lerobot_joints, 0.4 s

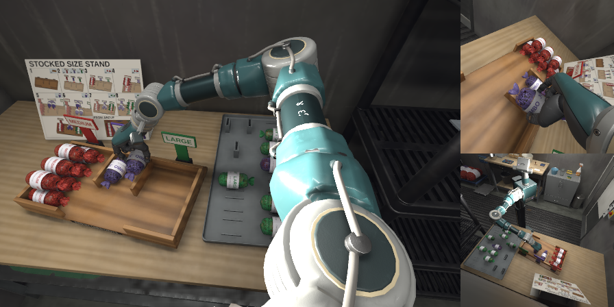R joints 94 63 -113 91 96 -35 -8, 587 -270 953, -2 0 -100, 84 54 -2, 33, tips 15 14 125, 14 78 125, 6 45 62, -10 43 56, -22 42 51. Torso joints 754. Base. Head -55 48. Camera 99 -70 1474, 38 -55 -75, -82 -57 0
{"j1.pos": 93.8, "j2.pos": 62.9, "j3.pos": -112.9, "j4.pos": 91.5, "j5.pos": 96.5, "j6.pos": -34.6, "j7.pos": -7.8, "grip.pos": 34, "thumb_x.pos": 15.5, "thumb_y.pos": 13.6, "thumb_z.pos": 124.5, "index_x.pos": 14.5, "index_y.pos": 77.9, "index_z.pos": 125.4, "middle_x.pos": 6.2, "middle_y.pos": 45.2, "middle_z.pos": 62.2, "ring_x.pos": -10.2, "ring_y.pos": 42.6, "ring_z.pos": 56.2, "little_x.pos": -22.0, "little_y.pos": 42.2, "little_z.pos": 50.8, "t1.pos": 754.4, "forward.pos": 0.0, "left.pos": 0.0, "turn_left.pos": 0.0, "pan.pos": -55.0, "tilt.pos": 48.0}

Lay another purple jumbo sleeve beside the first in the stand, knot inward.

{"j1.pos": 98.3, "j2.pos": 55.2, "j3.pos": -120.9, "j4.pos": 88.0, "j5.pos": 85.8, "j6.pos": -30.4, "j7.pos": 14.4, "grip.pos": 18, "thumb_x.pos": 16.0, "thumb_y.pos": 31.6, "thumb_z.pos": 121.6, "index_x.pos": 17.1, "index_y.pos": 59.8, "index_z.pos": 122.4, "middle_x.pos": 6.2, "middle_y.pos": 45.2, "middle_z.pos": 62.2, "ring_x.pos": -10.3, "ring_y.pos": 42.9, "ring_z.pos": 56.1, "little_x.pos": -21.6, "little_y.pos": 42.2, "little_z.pos": 50.9, "t1.pos": 752.5, "forward.pos": 0.0, "left.pos": -0.1, "turn_left.pos": 0.0, "pan.pos": -54.9, "tilt.pos": 48.0}
